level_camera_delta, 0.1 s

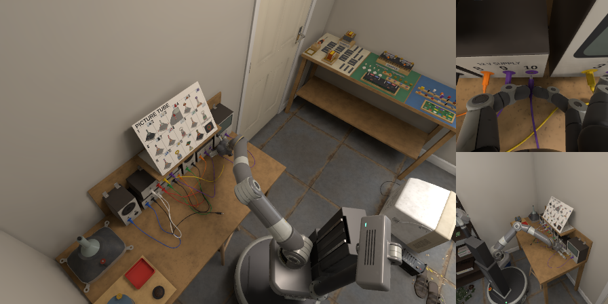R 9 1415 1040, -52 78 35, 66 10 75, 4, tips 0 -16 159, 30 124 157, 0 11 161, -30 127 155. Camera 1460, 6 81 59, 100 -7 0

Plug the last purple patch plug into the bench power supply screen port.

R496500504500500500496t500523483i500502499m500465470r500500500
